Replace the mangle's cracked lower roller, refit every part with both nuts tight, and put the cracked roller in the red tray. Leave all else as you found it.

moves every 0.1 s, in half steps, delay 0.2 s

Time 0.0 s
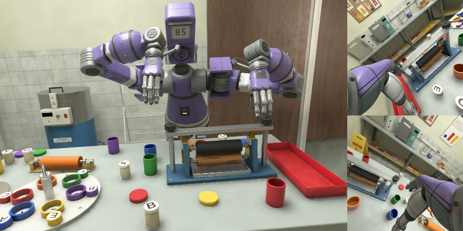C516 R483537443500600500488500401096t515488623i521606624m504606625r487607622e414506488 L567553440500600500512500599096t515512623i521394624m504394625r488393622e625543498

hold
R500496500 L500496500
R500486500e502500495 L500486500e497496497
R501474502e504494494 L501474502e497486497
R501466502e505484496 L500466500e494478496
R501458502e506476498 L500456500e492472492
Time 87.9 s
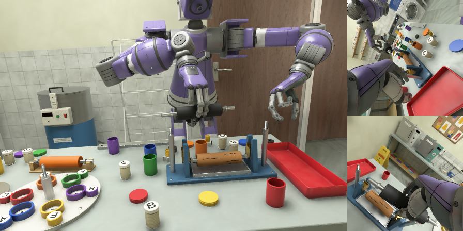C516 R516544416500600499521499402032t515522624i524570625m505570625r490542556e437514465 L586554422504590456600499507030t515476624i524431626m507431625r490460566e644492504

R406526525500460500500e415478586
R409532521500462500500t503538485i498480494m500480492r500501500
R411536521500462500500t503539484i498479493
R412544522500460500500
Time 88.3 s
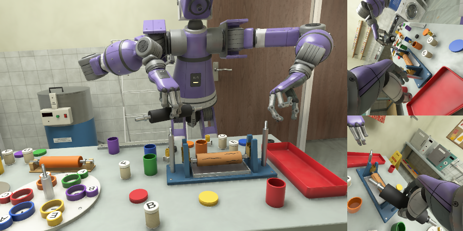C516 R491547423500600500551500414032t515522624i523570625m506570626r490543556e415510483 L586554423504590456600499507030t515476624i524431626m507431625r490460566e644492504

R414550522500460500500
R414558522501462502500
R418564522501464502500
R424574520500468500500
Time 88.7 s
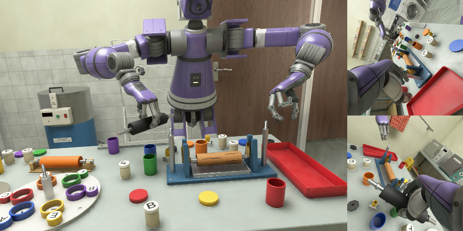C516 R473557427500600500573500432032t514523624i524570625m507570626r490543556e405505498 L586554423504590456600499507030t515476624i524431626m507431625r490460566e644492504

R432582518500474500500
R445586515500480500500
R465580510501488502500
R483566505499494503500
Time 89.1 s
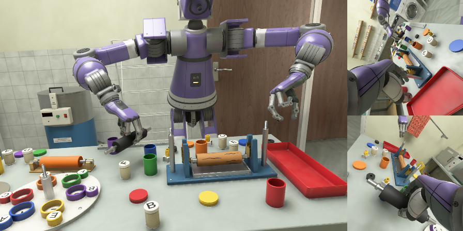C516 R458570431500600500586500448032t514522624i524570625m507570626r490543556e403505505 L586554423504590456600499507030t515476624i524431626m507431625r490460566e644492504

R494548502
R500528500
R500516500500500500500
R500510500
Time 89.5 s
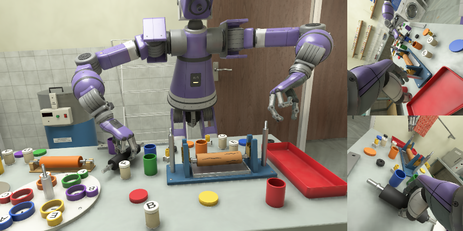C516 R451588433500600500589500455032t514522624i524570625m507570626r490543556e404511504 L586554422504590456600498507030t515476624i524431626m507431625r490460566e644492504

hold
Rt505539484i498480494m499479491
hold
hold
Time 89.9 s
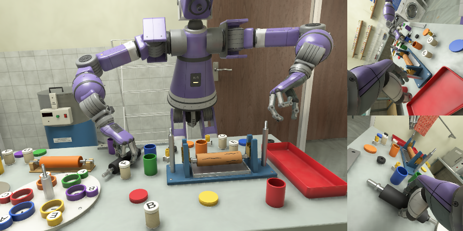C516 R451590433500600500589500455032t514523624i524570625m507570626r490543556e405512504 L586554422504590456600498507030t515476624i524431626m507431625r490460566e644492504

R500500500t502521495i498490498m499489497
Rt499500500i499500500m499500500
Rt500499500i499501500m500501500
Rt500499500i500502500m500501500
Rt500499500i500502500m500502500
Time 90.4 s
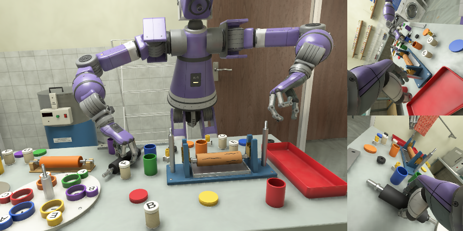C516 R451590433500600500589500455034t514521624i524570625m507570626r490543556e405512504 L586554423504590456600498507030t515476624i524431626m507431625r490460566e644492504

Rt500498500i500502500m500502500
Rt501493499i500507500m500508499r500498504
Rt501495500i500507500m500506499r500497506
Rt501498500r500497507
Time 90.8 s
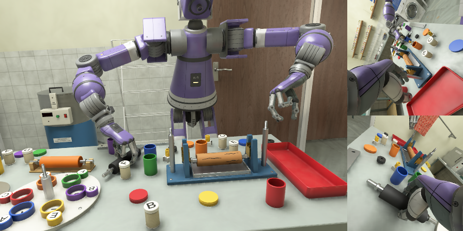C516 R451590433500600500589500455038t514519625i524573626m507573626r490543556e405512504 L586554423504590456600498507030t515476624i524431626m507431625r490460566e644492504

Ri500501500m499500500r500499506
Ri500499500r500500504
hold
Ri500499500r500500501
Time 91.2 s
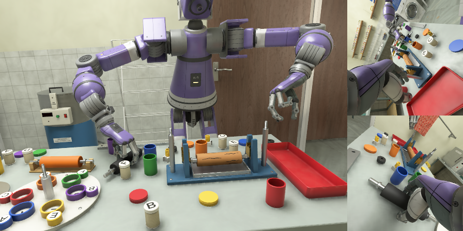C516 R451590433500600500589500455049t515515624i524579626m507579625r490540563e405512504 L586554423504590456600498507030t515476624i524431626m507431625r490460566e644492504

Rr500500501
R500498500t500501500
hold
R500482500t500502500e496484500 L496496500
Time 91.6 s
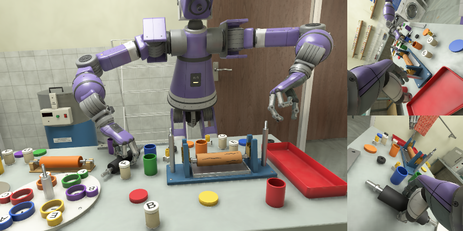C516 R451590433500600500589500455048t515515624i524578626m506578625r490540565e405512504 L586554423504590456600498507030t515476624i524431626m507431625r490460566e644492504

R500452500 L488492498
R507430497498498501500 L478486494
R522428495498496501500 L466478493
R538430486494492502500t500499500 L455472491e486480471
